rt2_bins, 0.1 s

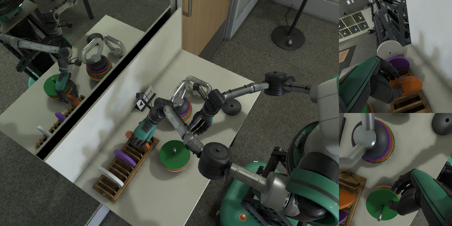R 510 97 158, 30 76 -57, -3 -59 -81, 22, tips 15 28 125, 21 65 126, 5 65 125, -13 66 122, -28 68 109. L 698 242 135, 36 9 -93, 5 -100 -7, 23, tips 15 -28 124, 21 -66 125, 4 -66 125, -13 -66 122, -28 -68 109. Base. Camera 264 560 1240, 29 -39 -87, -84 -55 -4

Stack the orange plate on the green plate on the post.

0 128 128 128 128 128 128 197 128 128 128 128 128 128 128 128 128 128 128 128 128 128 128 129 128 124 128 128 128 194 128 128 128 128 128 128 128 128 128 128 128 128 128 128 128 128 128 128
